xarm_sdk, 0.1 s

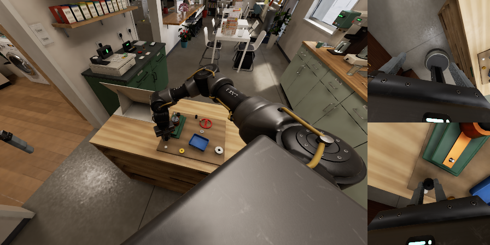R 527 -195 61, 0 0 -100, -17 -99 0, 25. L 549 316 360, 0 0 -100, 0 -100 0, 110. Head -35 49. Camera 114 -44 711, 54 -37 -76, -57 -82 0
right.set_servo_cartesian([527.3, -194.9, 61.2, 179.8, 0.1, -9.7])
right.set_gripper_position(194)
left.set_servo_cartesian([548.7, 315.6, 360.1, 180.0, 0.0, 0.0])
left.set_gripper_position(850)
head.move(-34.5, 49.5)

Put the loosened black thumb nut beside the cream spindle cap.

right.set_servo_cartesian([526.4, -193.7, 51.2, 180.3, -0.1, -16.2])
right.set_gripper_position(0)
left.set_servo_cartesian([548.7, 315.4, 360.2, 180.0, 0.0, 0.0])
